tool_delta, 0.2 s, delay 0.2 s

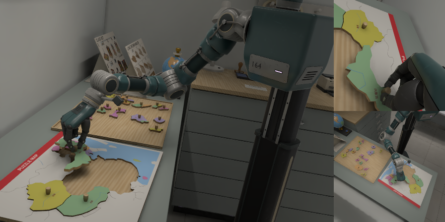R -219 493 942, 1 100 1, -70 1 -71, 1, tips 14 35 124, 16 59 125, 7 44 65, -10 42 57, -22 41 53. Base. Camera 564, 5 33 94, 99 -14 0

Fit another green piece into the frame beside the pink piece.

R500500518499500500499t501507499i501494498m500500500r500500500l500500499 B500500500
